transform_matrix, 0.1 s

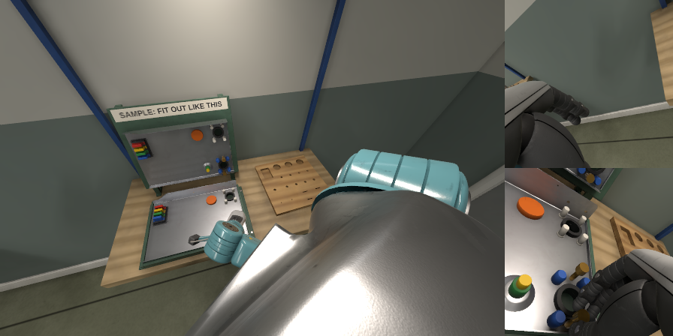R 286 -213 56, 2 3 -100, 42 -91 -2, 9, tips 14 34 124, 25 59 125, 6 57 125. L 361 302 255, 0 0 -100, -100 0 0, 96, tips 15 12 123, 21 -106 124, 4 -106 125. Base. Head -50 46. Camera 83 -62 633, 45 -53 -72, -76 -65 0
right matrix: 0.905 0.425 0.017 0.286 0.424 -0.905 0.026 -0.213 0.026 -0.016 -1.000 0.056; gripper: 0.009; thumb: 0.014 0.034 0.124; index: 0.025 0.059 0.125; middle: 0.006 0.057 0.125
left matrix: -0.001 -1.000 -0.002 0.361 -1.000 0.001 -0.001 0.302 0.001 0.002 -1.000 0.255; gripper: 0.096; thumb: 0.015 0.012 0.123; index: 0.021 -0.106 0.124; middle: 0.004 -0.106 0.125
base: 0.000 0.000 0.000
head: -0.869 0.804

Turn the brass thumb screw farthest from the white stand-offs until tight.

right matrix: 0.895 0.445 0.017 0.287 0.444 -0.895 0.026 -0.211 0.027 -0.016 -1.000 0.056; gripper: 0.012; thumb: 0.014 0.032 0.124; index: 0.025 0.061 0.125; middle: 0.006 0.059 0.125
left matrix: -0.001 -1.000 -0.003 0.362 -1.000 0.001 -0.001 0.302 0.001 0.003 -1.000 0.255
